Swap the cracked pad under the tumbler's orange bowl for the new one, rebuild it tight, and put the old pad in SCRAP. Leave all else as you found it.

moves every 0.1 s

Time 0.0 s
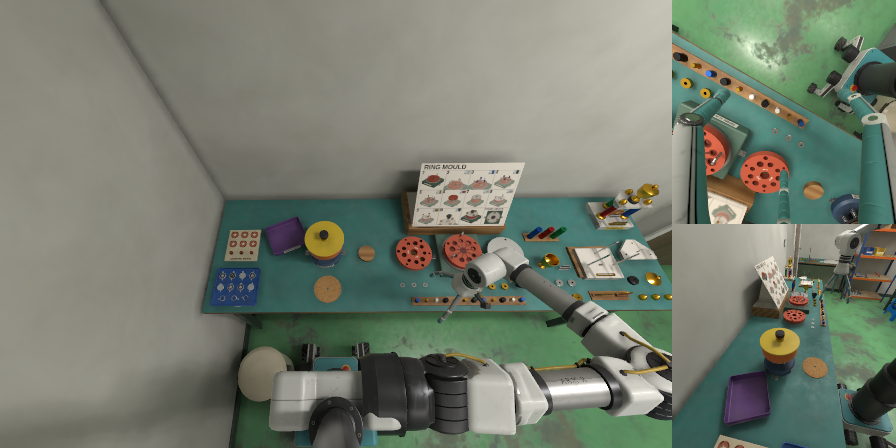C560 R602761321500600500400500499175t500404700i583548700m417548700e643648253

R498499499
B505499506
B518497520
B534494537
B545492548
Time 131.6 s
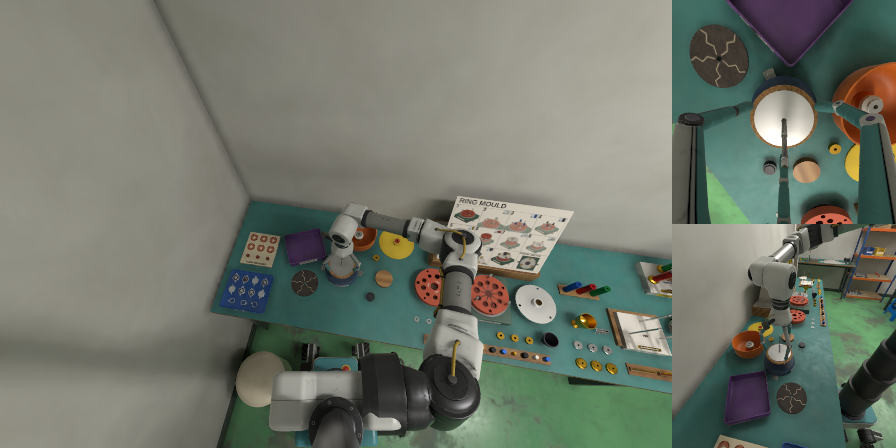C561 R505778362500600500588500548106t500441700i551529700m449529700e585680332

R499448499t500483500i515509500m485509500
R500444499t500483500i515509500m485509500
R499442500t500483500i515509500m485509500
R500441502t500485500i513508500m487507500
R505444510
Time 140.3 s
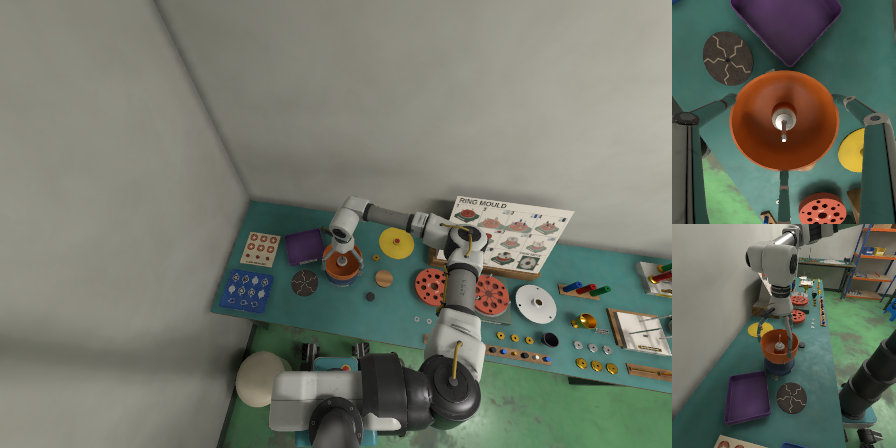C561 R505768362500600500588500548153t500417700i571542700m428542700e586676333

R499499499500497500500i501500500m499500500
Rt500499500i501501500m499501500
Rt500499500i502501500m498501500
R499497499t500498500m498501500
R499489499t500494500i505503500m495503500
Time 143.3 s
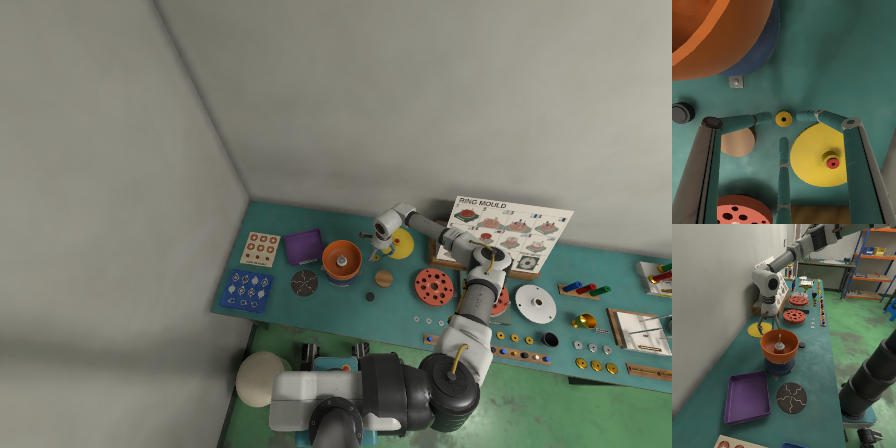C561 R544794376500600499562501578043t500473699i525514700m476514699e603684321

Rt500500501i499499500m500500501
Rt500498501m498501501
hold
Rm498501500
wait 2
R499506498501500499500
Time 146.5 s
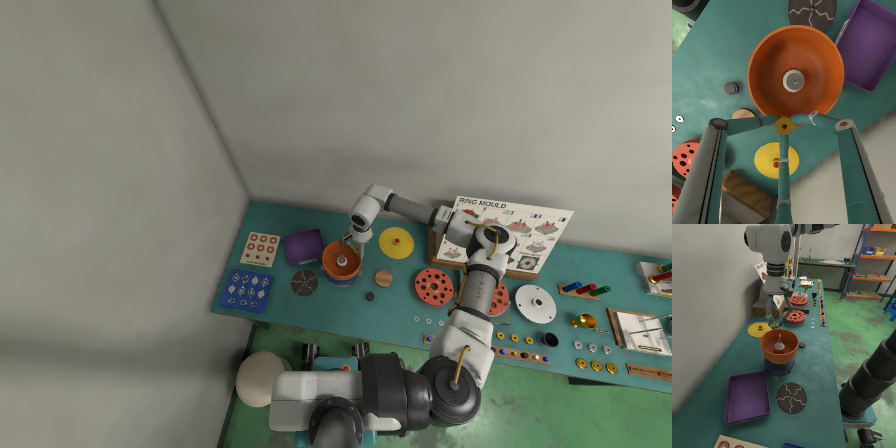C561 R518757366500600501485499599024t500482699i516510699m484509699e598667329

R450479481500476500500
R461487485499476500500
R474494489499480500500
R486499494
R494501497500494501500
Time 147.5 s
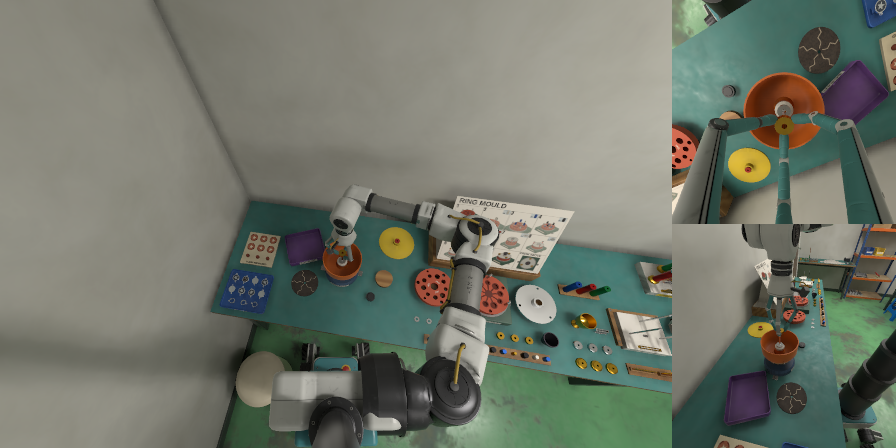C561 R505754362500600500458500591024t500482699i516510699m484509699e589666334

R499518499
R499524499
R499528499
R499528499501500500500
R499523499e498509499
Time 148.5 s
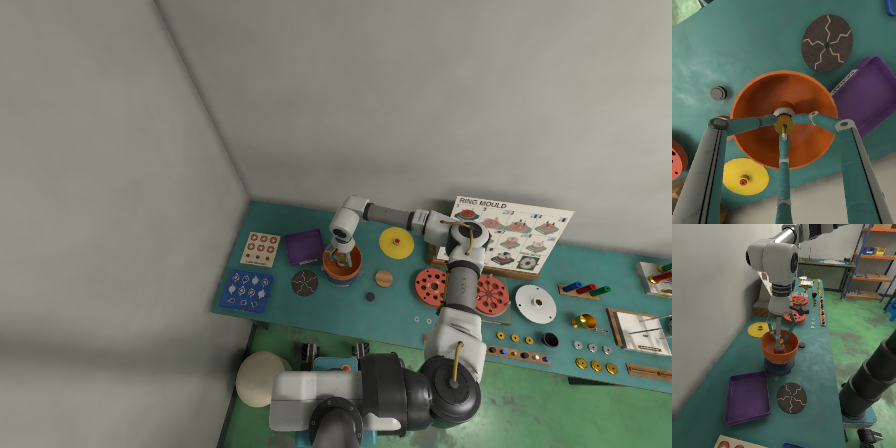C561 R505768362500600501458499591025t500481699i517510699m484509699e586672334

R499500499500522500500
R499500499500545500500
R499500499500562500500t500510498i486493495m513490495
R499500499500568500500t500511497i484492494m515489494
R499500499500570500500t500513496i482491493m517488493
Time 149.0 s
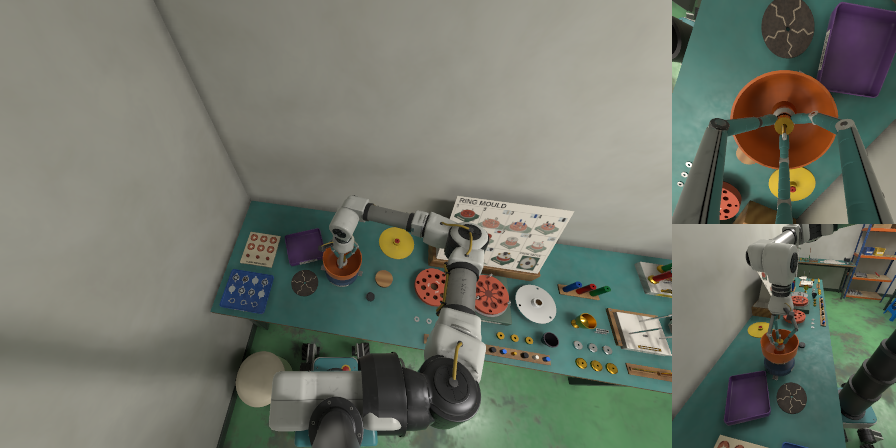C561 R505768362500600500523500597024t500481699i517509699m485509699e587674334

R499500499500570500500
R499500499500570500500
R499499499500570500500
R499499499500571500500
R499499499500571500500
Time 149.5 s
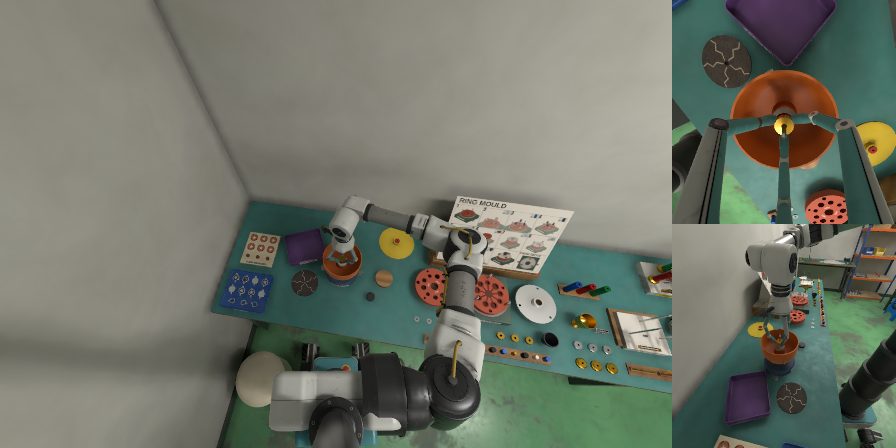C561 R505768362500600500594500533024t500482699i517509699m485509699e587678332

R499500499500571500500t500508498i487495496m511491496
R499500499500570500500
R499500499500570500500e501507497
R499500499500570500500t500510497i486494495m513490495
R499500500500571500500t500512496i484493494m515490494
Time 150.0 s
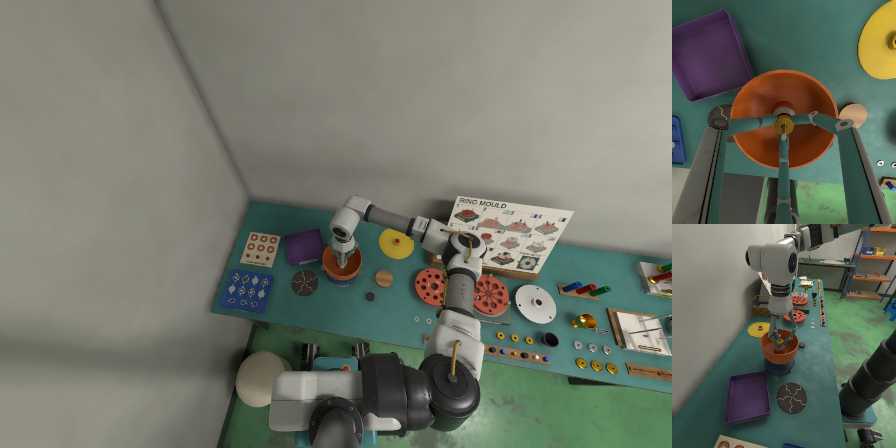C561 R505768362500600499585500447024t500481699i516509699m484509699e587682331

R499500499500571500500t500513496i482492494m517488493
R499499499500571500500
R499499499500570499500
R499500499500570499500t500510497i485493495m514490494
R499499499500570500500t500509498i487494496m512491496
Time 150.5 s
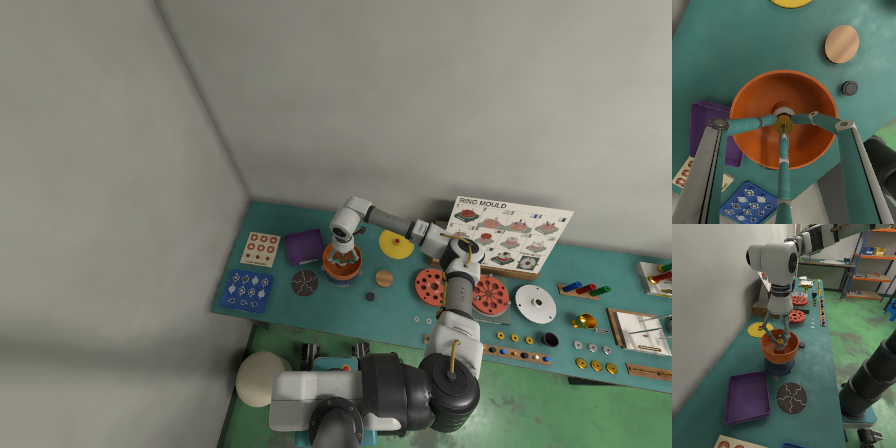C561 R505768362499600500492500400024t500481699i516510699m484509699e587687329

R500500499500570500500t500508498i488494496
R500500499500570500500t500509498i487494496
R500500499500571500500i488495496
R500500499500571500500
R500500499500571500500t500510497i485492495m515490494
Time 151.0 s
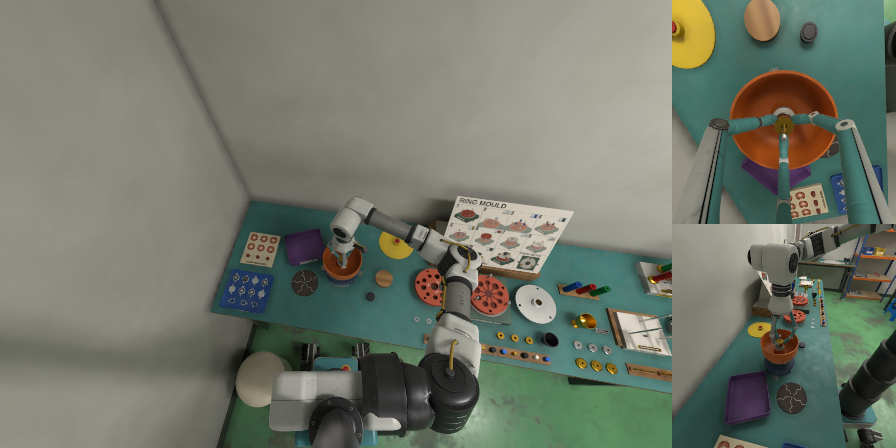C561 R505768362499600500417499445025t500481699i516510699m484509699e587693326

R500500499500569500500t500512496i484491494m517489493
R499500499500562500500i483490494m518488493
R499500499500555500500
R499499499500547500500e494520491
R499499499500534500500i482491494e494521490
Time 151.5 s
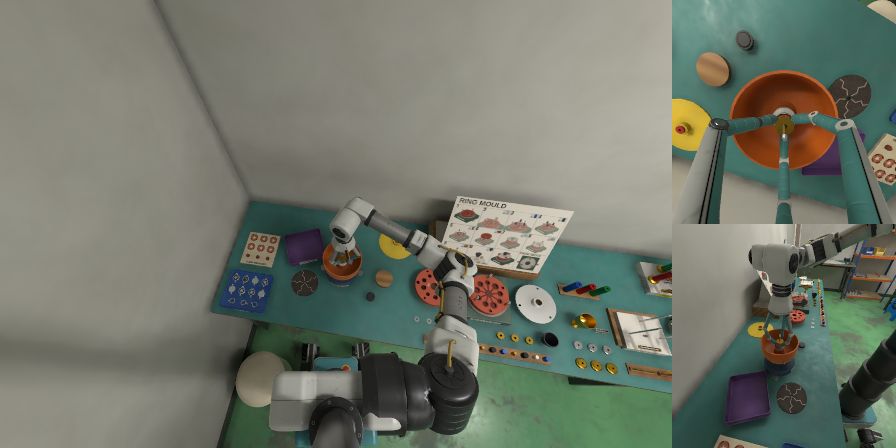C561 R505768362499600501404499527024t500482699i516509699m484509699e586699324

hold
Rt500511497i484493494m515489494
Rt500509498i486494495m513490495
Rt500508498i487495496m511491495
hold
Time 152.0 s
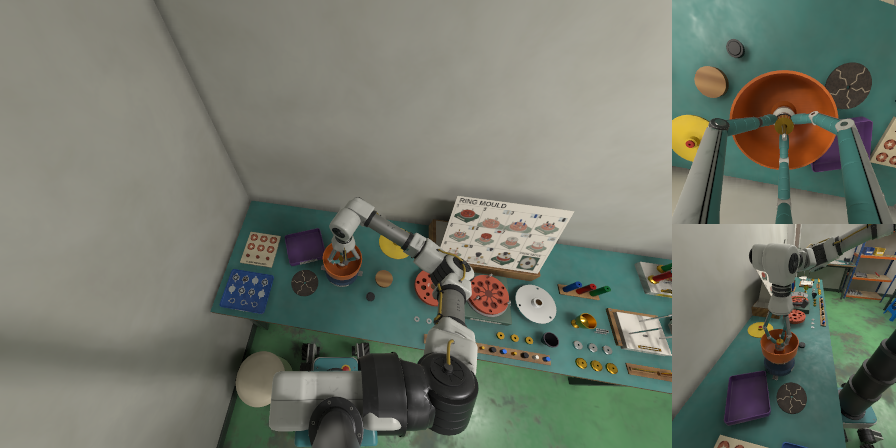C561 R505768362500600501409499543024t500481699i516510699m484509699e585703322

R500500499500499500500t500504499i493497498m507495498
R500500499500497500500t500501500i499500500m501500500
R500500499500486499500t500499500i501500500m500501500
R499499499500465499500t500498500i501500500m499501500
R499499499500446499500t500498500i502500500m499500500
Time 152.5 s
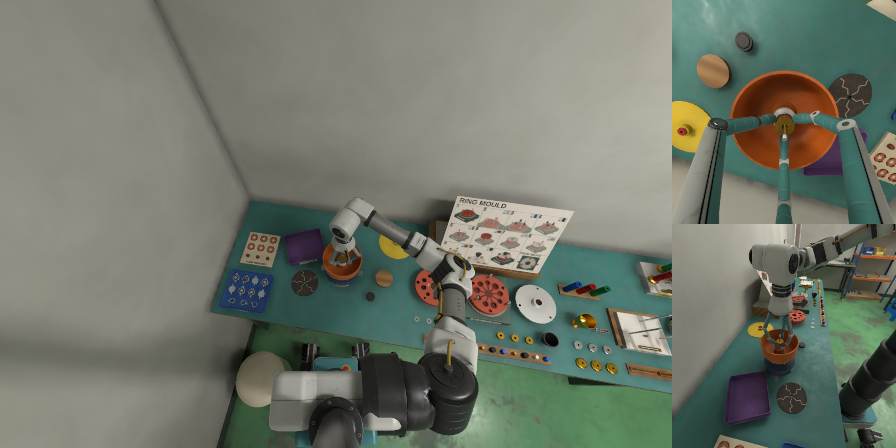C561 R505768362500600501402500521029t500480699i518511699m482511700e585702322

R499498499500434500500t500497500i502500500m498501500
R499498499500429500500i502501500m498501500
R499498499500428500500t500498500m497502500
R499498499500427500500t500499500m498501500
R499498499500427500500t500499500
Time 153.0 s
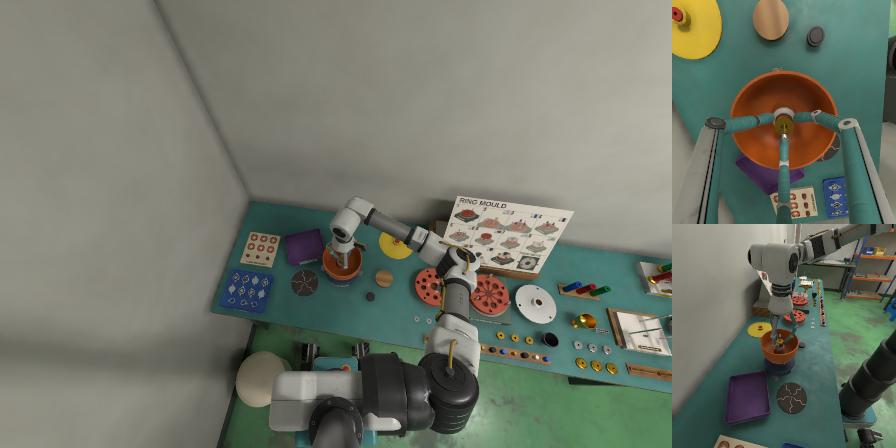C561 R505768362499600500422500437035t500477699i520512699m479512700e587695325

R499499499500427500500t500499500i501501500
R499499499500427500500
R499499499500427500500
R499498499500427500500
R499499499500427500500
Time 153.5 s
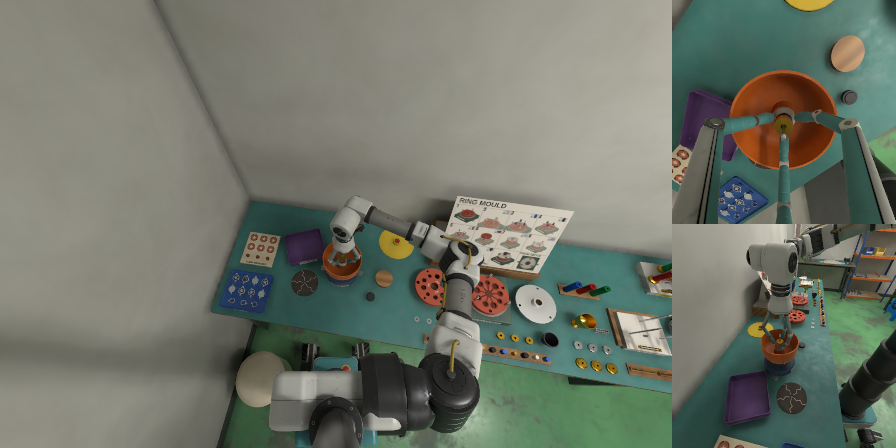C561 R505768362499600500525500403036t500476699i521513699m479512700e587689328

R499499499500427500500
R499499499500428500500
R498498499500428500500
R499499499500427500500
R498499499500427500500
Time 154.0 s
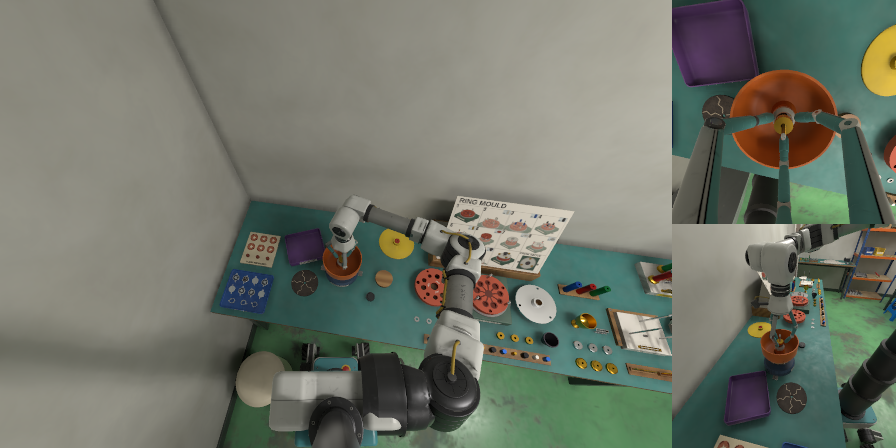C561 R505768362500600499596500472036t500476699i521513699m479512700e587684330

R499499499500427500500
R499499499500427500500
R499499499500427500500
R499499499500427500500
R499498499500427500500
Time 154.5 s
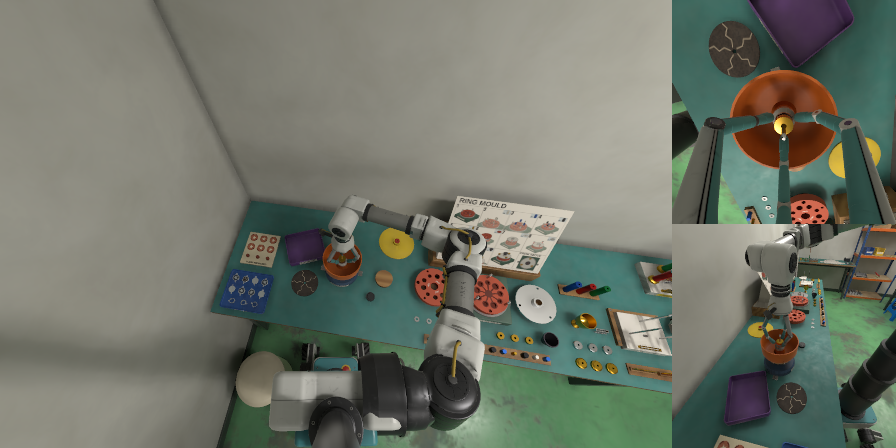C561 R505768362501600500573500568036t500476699i521513699m479512700e587679332

R499499499500427500500
R499499499500427500500t500505500i496497500m505497500
R499499498500427500500
R499499499500438500500t500505500
R499498499500461500500t500505500i496498500m505497500
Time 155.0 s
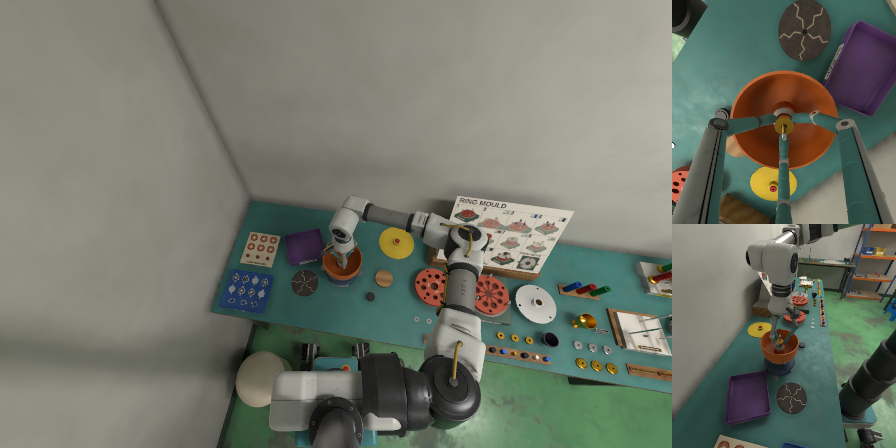C561 R505768362500600501485500599028t500480700i518510700m482510700e587675333

R499499499500493500500t500501500i496498500m501500500
R499499499500527500500t500504499i495496498m507497498
R499500499500553500500t500509497i489493496m513494495
R499499499500567500500t500515495i482490493m519489492
R499499499500572500500i482492493m517488493
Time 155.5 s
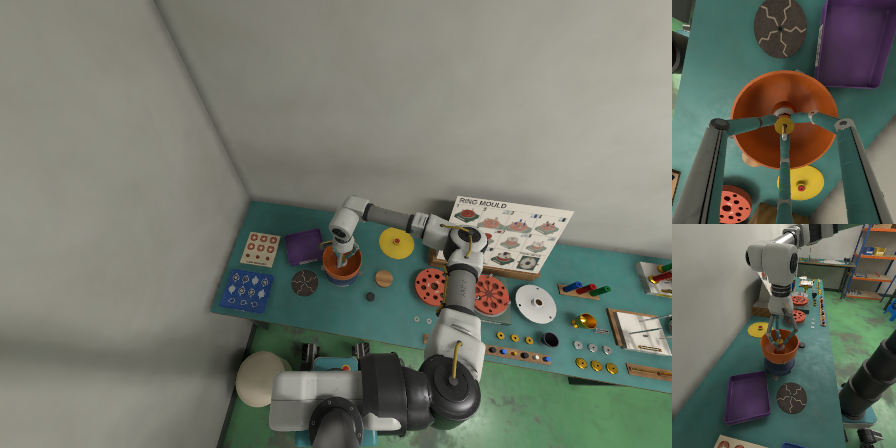C561 R505768362501600500523500597024t500482699i517508699m485510699e587677333

R499499499500573500500
R499499499500573500500t500513496i482493494
R499499499500573500500m516487494
R499499499500573500500
R500499499500573500500
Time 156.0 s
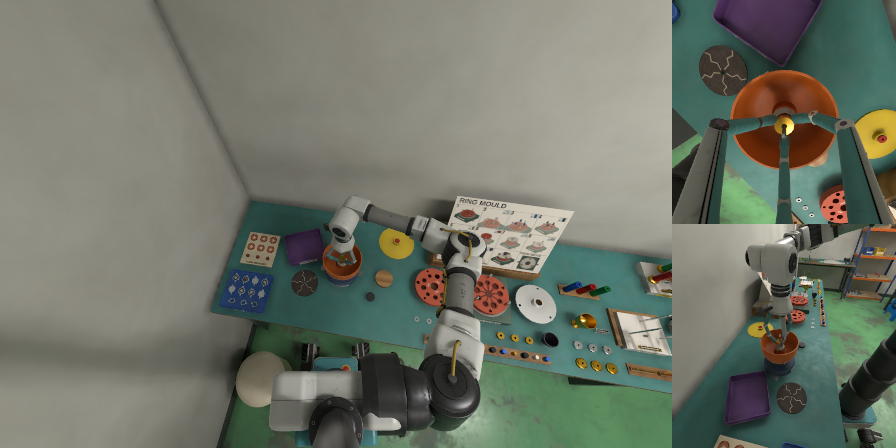C561 R505768362500600499595500530024t500482699i517508699m485510699e587681331

R500499499500573500500e502508496
R500499499500574500500i482494494m516487493
R499499499500574499500
R499499499500574499500
R499499499500573499500
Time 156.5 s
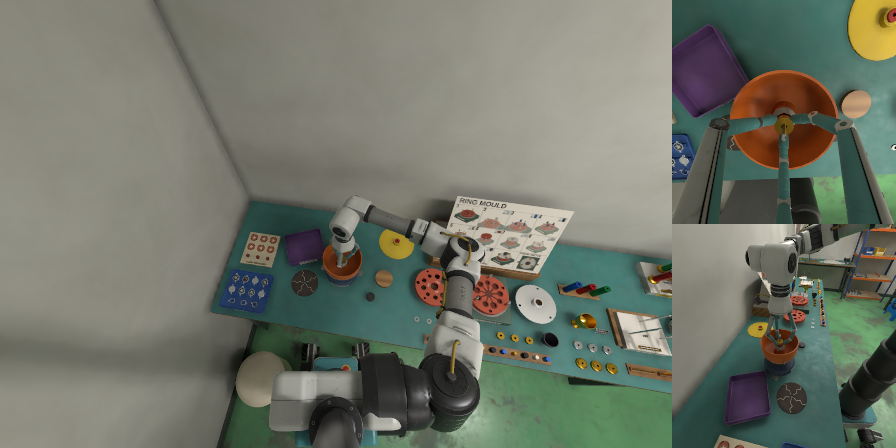C561 R505768362500600499566500425024t500482699i516509699m484509699e587685330

R500499499500573500500
R500499499500573500500
R499499499500574500500
R499499498500574500500
R499499498500574499500
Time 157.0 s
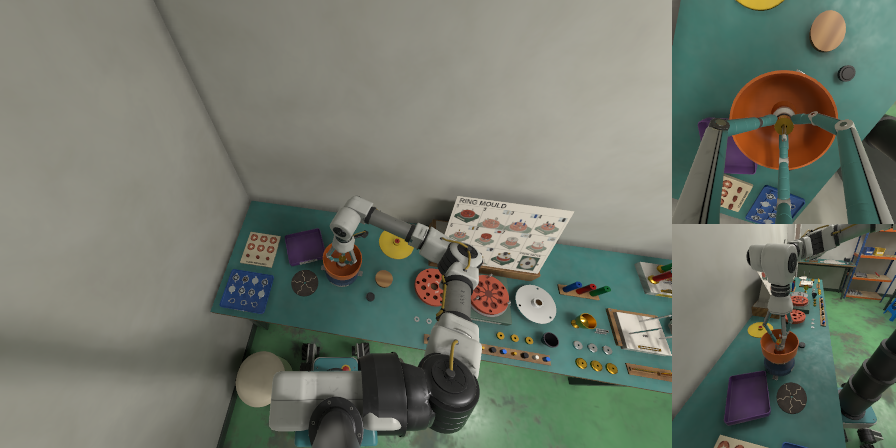C561 R505768362499600500469499405024t500482699i516509699m484509699e587691327

R499499498500573500500
R499499499500573499500
R499499499500573500500
R499499499500573500500
R499499499500573500500
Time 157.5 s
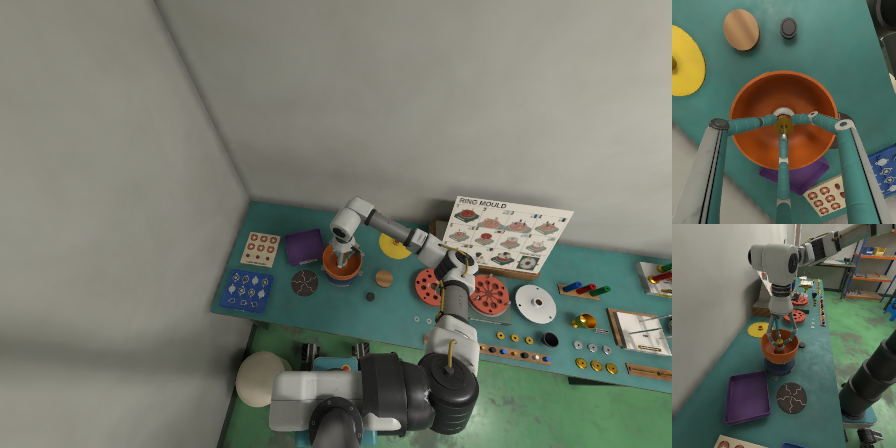C561 R505768362499600500402499478024t500482699i516509699m484509699e586698324

R499499499500572500500
R499498499500563499500e493522489
R499499499500542499500
hold
hold
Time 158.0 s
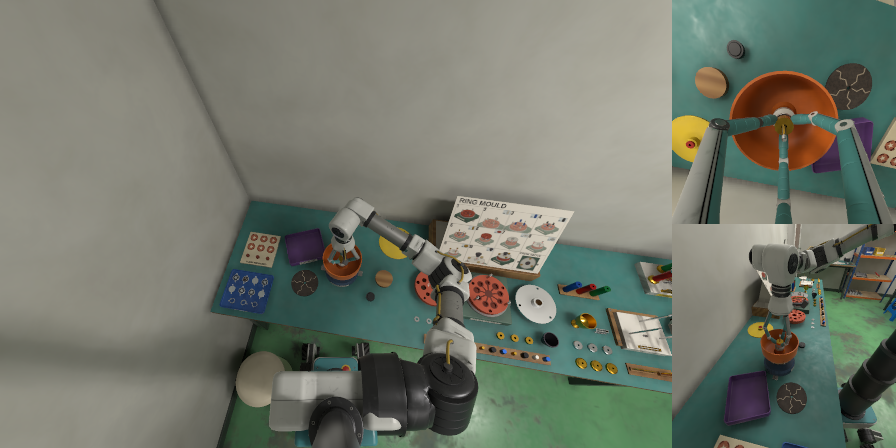C561 R505768362500600500410500543024t500482699i516510699m484509699e584705321

hold
hold
R499498499500498500500t500511496i486493495m515490494
R499498499500493500500t500504499i494497498m506496498
R499499499500474500500t500499500i501500500m499500500
R499499499500453500500t500499500i501501500m499501500
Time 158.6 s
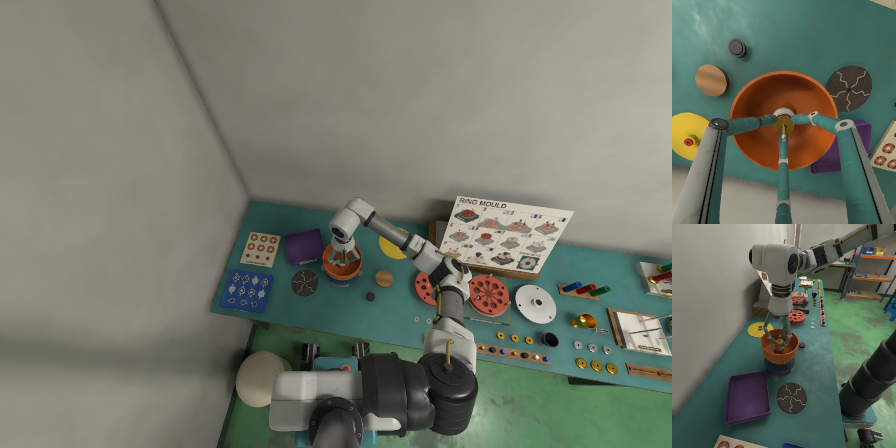C561 R505768362500600500407500536026t500481699i516510699m482509700e584704321

R500499499500437500500t500499500i502501500m499501500
R499499500500430500500t500498500i502501500m499502500
R499499499500428500500t500496500i503501500m498502500
R499499499500427500500t500497500m497502500
R500499499500427500500t500498500
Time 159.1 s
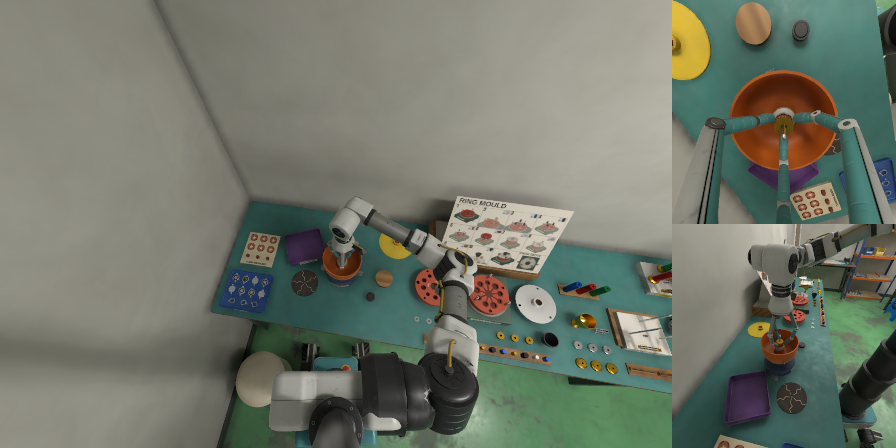C561 R505768362500600500417500445034t500477699i520512699m479511700e586697324

R500499499500427500500t500499500i501500500m499501500
R499498499500427500500i501500500
R499499499500427500500
R498498499500427500500
R499499499500427500500
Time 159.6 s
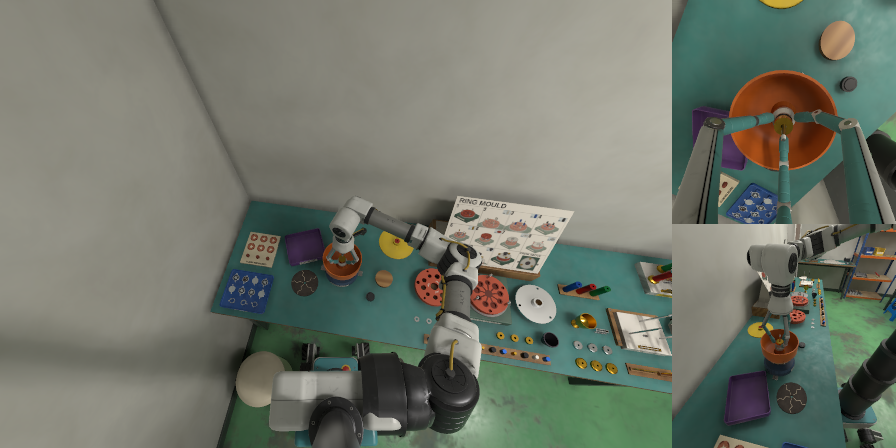C561 R505768362500600500505500400036t500476699i521512699m478512700e587691327

R499499499500427500500
R499499499500427500500
R499499499500427500500
R499499499500427500500
R499499499500427500500
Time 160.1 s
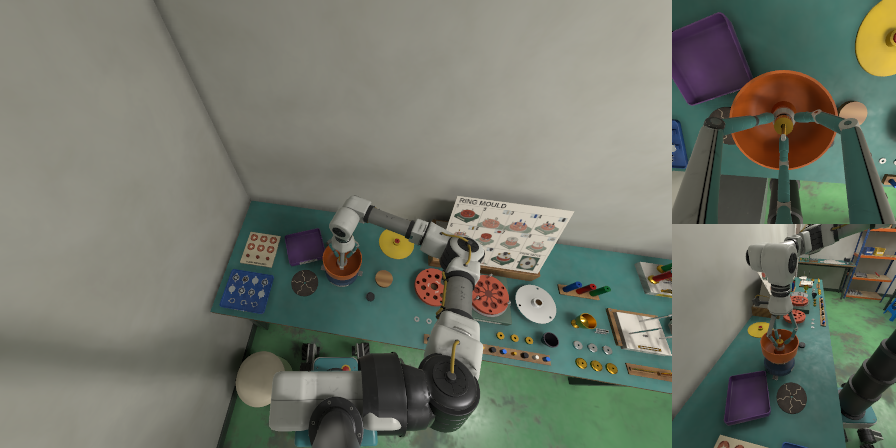C561 R505768362500600499588500453036t500476699i521512699m478512700e587685330

R499498499500427500500
R499499499500426500500
R499499499500426500500
R498499499500427500500
R499499499500427500500
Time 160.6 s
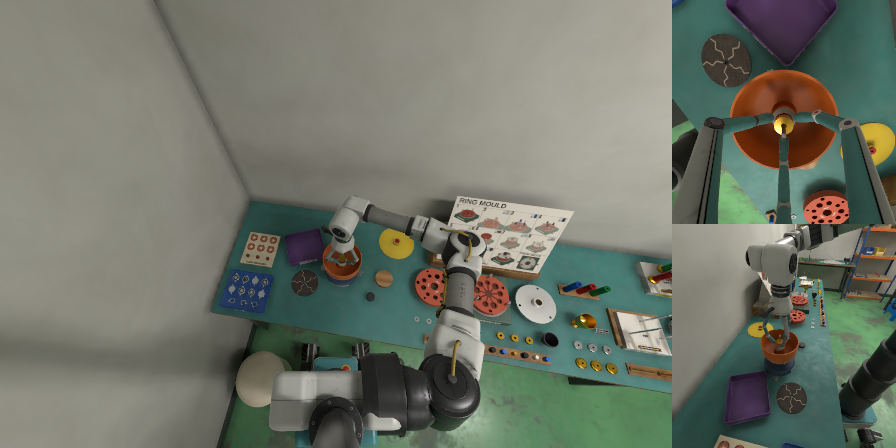C561 R505768362501600500585500553036t500476699i521512699m478512700e587680332

R499498499500427500500
R499499498500427500500t500502500i498499500m503498499
R499498499500427500500t500504500i496498500m505497499
R499499499500431500500t500504500m505498500
R499499499500451500500t500504500i496498500m504498500
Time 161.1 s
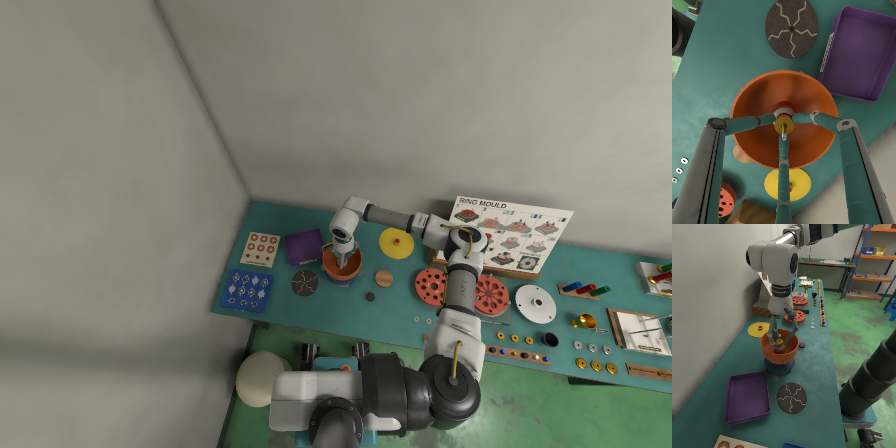C561 R505768362500600501499500600029t500479699i518511699m482510699e587676333

R499499499500478500500t500504500i496497500m504498500
R499499499500514500500t500499500i500499500m501500500
R499499499500543500500t500505499i494495498m508497498
R499499499500563500500t500510497i487492495m514493495
R499499499500570499500t500514495i482491493m517489493
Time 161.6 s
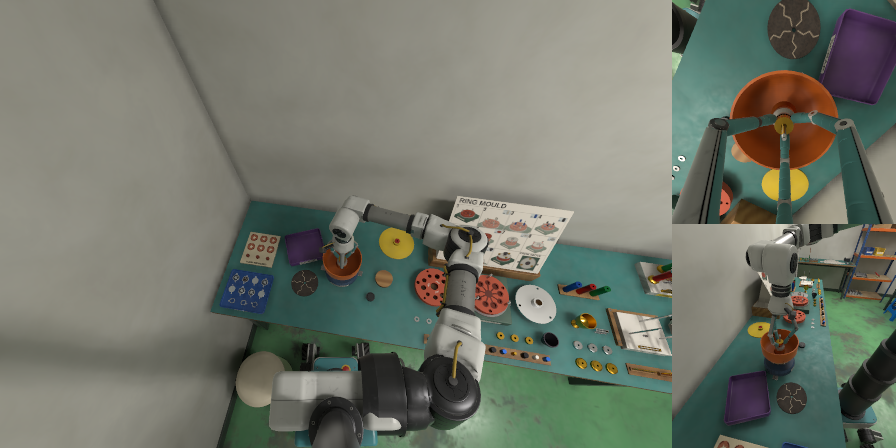C561 R505768362500600500515500599025t500481699i517508699m485511699e587677333

R499499499500573500500i481493493m515488493
R499499499500573500500m515487494
R499499499500574500500
R499499499500573500500i483493494
R499499499500573500500
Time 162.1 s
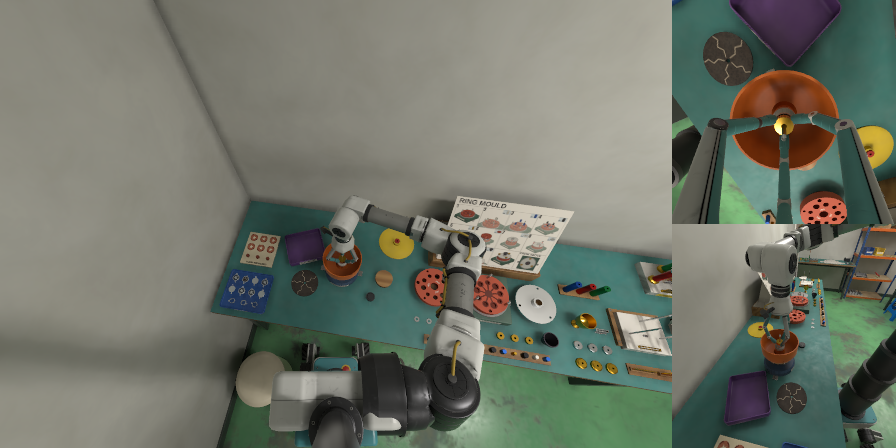C561 R505768362500600499593500538024t500482698i516509699m485510699e587682331

R499499499500573500500
R500499499500574500500
R500499499500574500500
R499499499500574500500
R499498499500573500500
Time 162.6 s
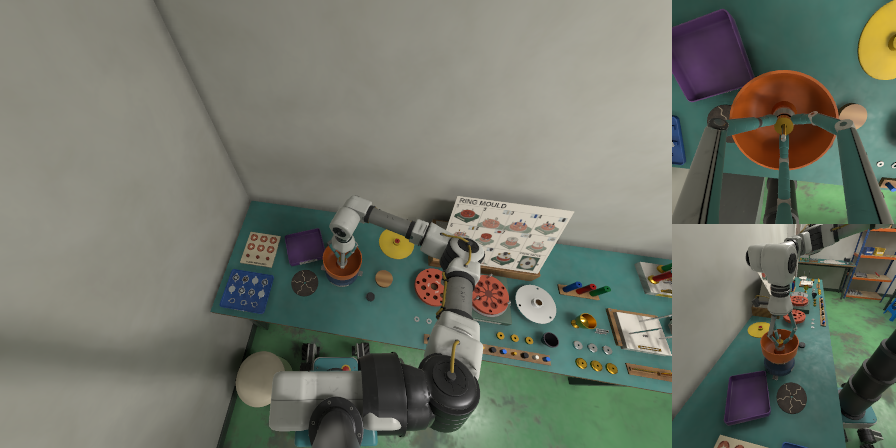C561 R505768362499600499579500439024t500482698i516509699m484509699e587687329

R499499499500573499500
R499499499500573499500
R499499499500574499500
R499499499500574500500
R499499498500573500500
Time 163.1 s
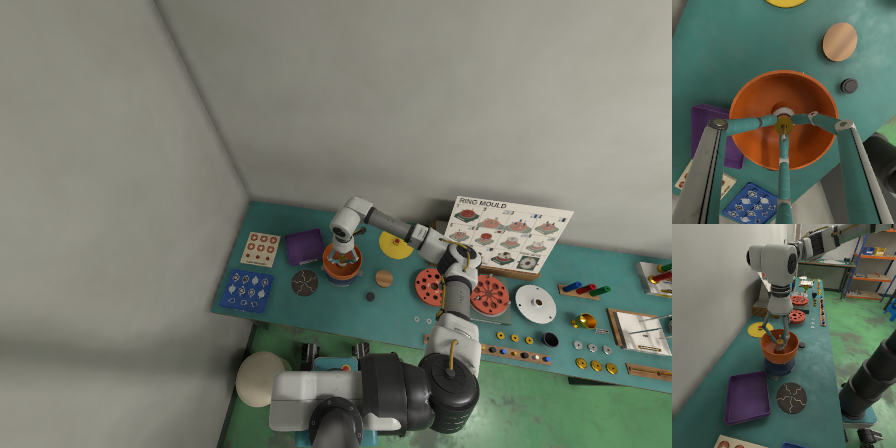C561 R505768362499600499487499401024t500482698i516509699m484509699e587693326

R499499499500573500500t500512497i483493494m516487493
R499499499500573500500
R499499499500574499500
R499499499500574499500
R499499499500574499500
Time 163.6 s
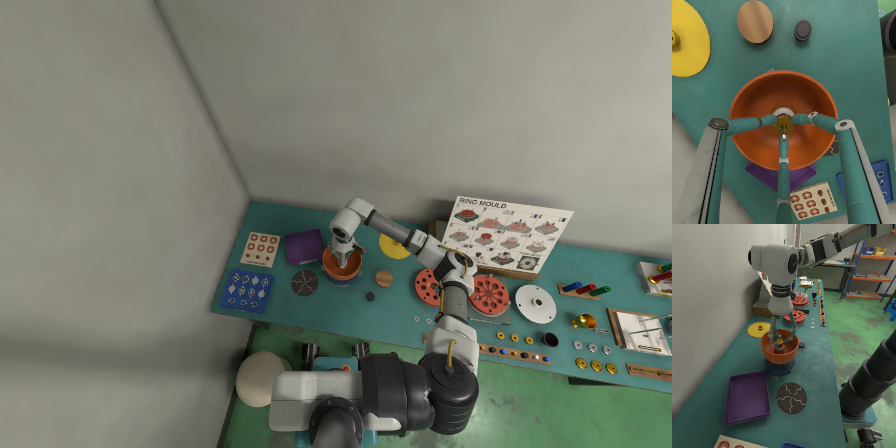C561 R505768362499600500408499461024t500482699i515510699m484509699e586699323

R499499499500573500500
R499499499500569500500
R500499499500550500500
R499499499500528499500
hold
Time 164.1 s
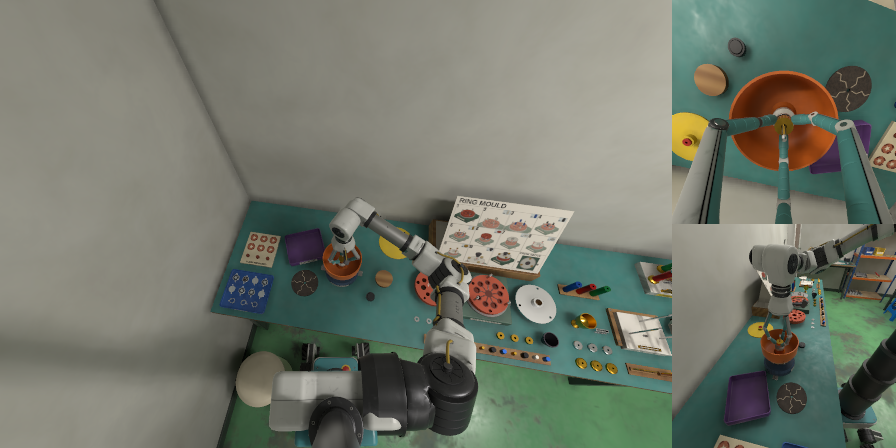C561 R505768362500600500409500542024t500482699i515510699m484509699e584706320

hold
hold
hold
R500499499500498500500t500506499i492496498m509494497
R500499499500493500500t500499500i500500501m500500501
